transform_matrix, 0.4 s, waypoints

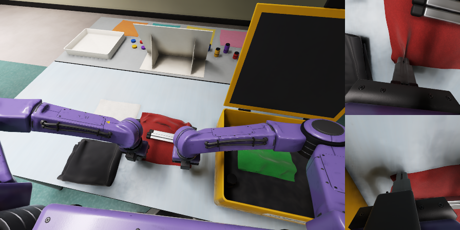R 327 -22 17, 0 -1 -100, 3 100 -1, 2. L 337 168 20, 0 0 -100, -12 -99 0, 2. Base. Head 6 54. Camera 122 8 643, 58 6 -81, 10 -100 0
right matrix: -1.000 0.029 -0.004 0.327 0.029 1.000 -0.006 -0.022 0.003 -0.007 -1.000 0.017; gripper: 0.002
left matrix: 0.992 -0.122 -0.005 0.337 -0.122 -0.992 0.003 0.168 -0.005 -0.002 -1.000 0.020; gripper: 0.002
base: 0.000 0.000 0.000
head: 0.100 0.950

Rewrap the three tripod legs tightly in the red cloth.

right matrix: -0.952 0.081 -0.296 0.392 0.084 0.996 0.005 -0.028 0.295 -0.020 -0.955 0.077; gripper: 0.001
left matrix: 0.948 -0.117 -0.296 0.413 -0.122 -0.992 0.002 0.162 -0.294 0.034 -0.955 0.090; gripper: 0.000
